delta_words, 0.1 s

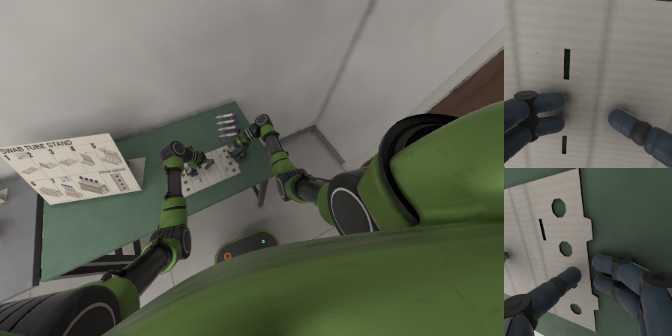R -93 812 480, -42 88 -20, 80 47 38, 11, tips 0 -16 145, 12 13 146, -12 13 146. L -263 829 399, -5 100 -2, 90 5 44, 37, tips 0 26 128, 12 -28 130, -12 -28 130. Base. Camera 832, 0 89 45, 100 0 0

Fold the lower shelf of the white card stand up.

R left 13 down 2 near 7 tipaway 1 tipright 3 open 6t500500500i500506502m500506502 L left 2 down 9 near 2 tipnear 1 tipleft 1 open 5t500505504i500500501m500500501 B500500500
